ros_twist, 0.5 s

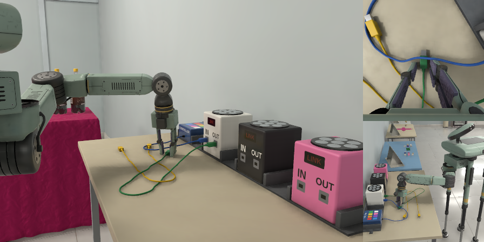R 769 81 22, 16 8 -98, 48 -88 0, 30. Base. Camera 8 -753 340, 70 69 -18, 71 -71 0

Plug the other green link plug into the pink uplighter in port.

twist: {linear: {x: 0.000, y: 0.000, z: 0.000}, angular: {x: 0.00, y: 0.00, z: 0.00}}
gripper: {position: 0.000}
cmd_vel: {linear: {x: 0.000, y: 0.000}, angular: {z: 0.000}}
